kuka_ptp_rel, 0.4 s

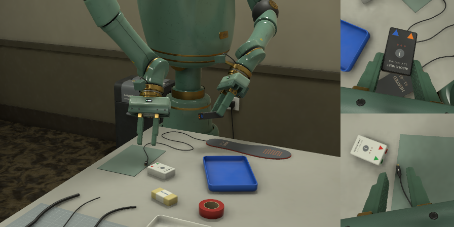R joints 7 80 -74 114 22 -75 -16, 202 -509 65, 26 -49 -83, -88 -47 0, 28. L joints 48 -18 -94 53 87 -44 120, 291 -281 105, -14 -66 -74, -76 55 -35, 41. Torso joints 438. Camera 958 -1458 541, -55 77 -31, 81 58 0

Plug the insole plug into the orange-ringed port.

R: PTP_REL {A1 3.66, A2 -3.27, A3 -4.17, A4 -5.30, A5 -0.79, A6 2.13, A7 0.33}
L: PTP_REL {A1 -0.07, A2 -0.13, A3 0.06, A4 -0.31, A5 0.15, A6 -0.01, A7 -0.28}
L: GRIP(31.5)
